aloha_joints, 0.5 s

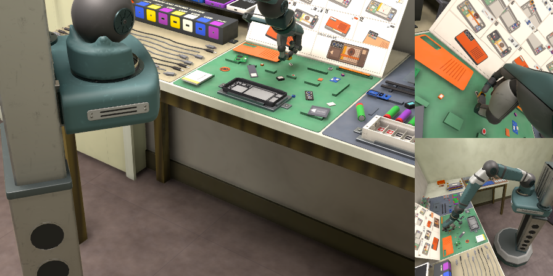R joints -33 62 81 -3 1, 627 392 26, 4 4 -100, 84 53 6, 2, tips 18 34 107, 19 58 108, 6 44 66. Torso joints 694. Base. Camera -100 -1131 767, 26 82 -51, 95 -30 0
[-0.582, 1.075, 1.407, -0.047, 0.021, 0.02, 0.018, 0.034, 0.107, 0.019, 0.058, 0.108, 0.006, 0.044, 0.066, 0.694, 0.000, 0.000, 0.000]

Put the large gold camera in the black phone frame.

[-0.619, 0.881, 1.934, -0.449, -0.020, 0.00, 0.018, 0.038, 0.105, 0.019, 0.054, 0.106, 0.006, 0.044, 0.065, 0.694, 0.000, 0.000, 0.000]
